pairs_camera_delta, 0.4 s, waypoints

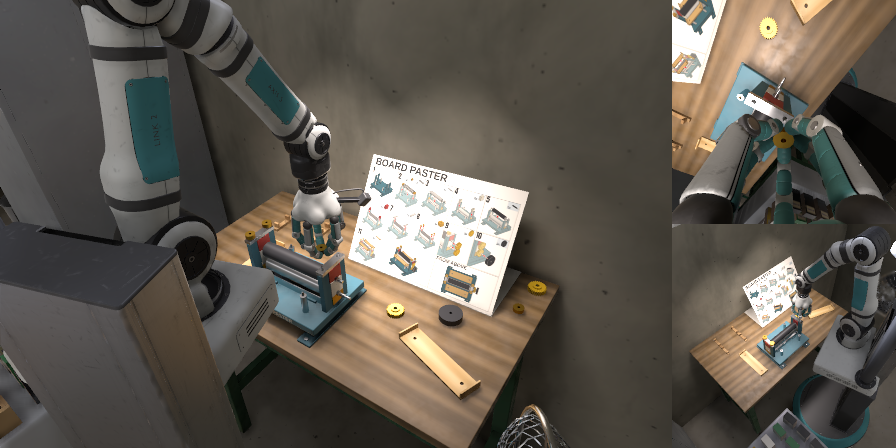R -30 50 1025, 9 82 56, -86 35 -38, 20, tips 0 -16 147, 14 -4 146, 11 15 147, -11 16 147, -18 -6 147. Base. Camera 841, -9 -83 -56

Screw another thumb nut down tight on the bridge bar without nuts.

position x=-6 y=+24 z=+15 rotation rx=-0.7 ry=-5.8 rz=-3.9 grip=-15 thumb thumb_x=+0 thumb_y=+15 thumb_z=-8 index index_x=-16 index_y=+6 index_z=-10 middle middle_x=-12 middle_y=-16 middle_z=-11 ring ring_x=+10 ring_y=-18 ring_z=-11 little little_x=+20 little_y=+6 little_z=-12
